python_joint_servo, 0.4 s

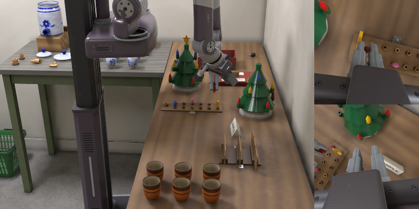R joints 15 20 61 98 -53 -39 3, 428 -175 185, 52 37 -77, 58 -81 0, 20. L joints -15 55 33 88 -84 -33 8, 386 -28 97, -3 -56 -83, -100 5 1, 11. Torso joints 912. Base. Camera 152 -1692 805, 0 91 -42, 100 -1 -3
right.servo_j([0.267, 0.346, 1.059, 1.703, -0.921, -0.675, 0.044])
right.gripper.move(0.020)
left.servo_j([-0.268, 0.952, 0.571, 1.542, -1.474, -0.584, 0.145])
left.gripper.move(0.011)
torso.move(0.912)
base.move(0.000, 0.000, 0.000)

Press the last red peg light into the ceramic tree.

right.servo_j([0.267, 0.345, 1.060, 1.703, -0.920, -0.675, 0.044])
left.servo_j([-0.190, 1.032, 0.389, 1.464, -1.571, -0.537, 0.477])
left.gripper.move(0.000)
